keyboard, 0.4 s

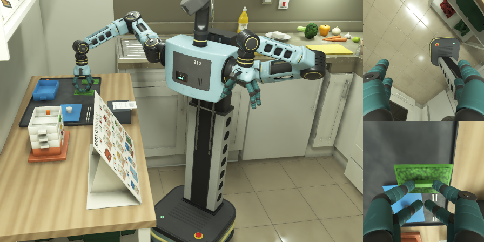R -479 838 1794, 0 99 -12, 100 1 7, 27, tips 19 -21 131, 19 22 131, -19 9 127, -19 -9 127. L 246 602 1262, 0 100 0, -79 0 62, 112, tips 19 66 131, 19 -66 131, -19 -66 131, -19 66 131. Base. Camera 927, 2 49 87, 100 -4 0

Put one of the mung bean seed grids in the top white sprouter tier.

R> a14 r39 s105 q2 x15 L> a1 s1
